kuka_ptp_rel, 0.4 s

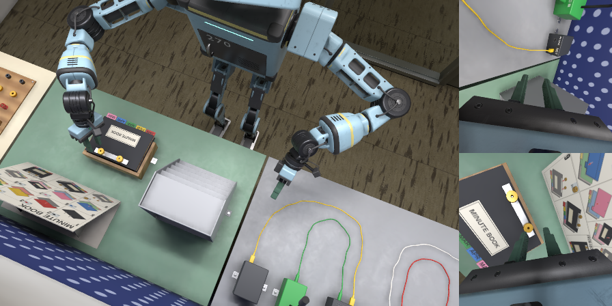R joints 86 50 -70 86 -108 73 -48, 602 -325 153, 35 12 -93, 93 -17 33, 32. L joints 59 76 -57 126 37 -53 -35, 495 347 164, 73 -8 -68, 68 -8 73, 30. Torso joints 483. Base. Camera 793 277 1324, -30 -11 -95, -41 91 2

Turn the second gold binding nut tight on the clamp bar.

R: PTP_REL {A1 6.37, A2 -9.34, A3 -7.97, A4 -14.66, A5 6.19, A6 10.44, A7 -47.22}
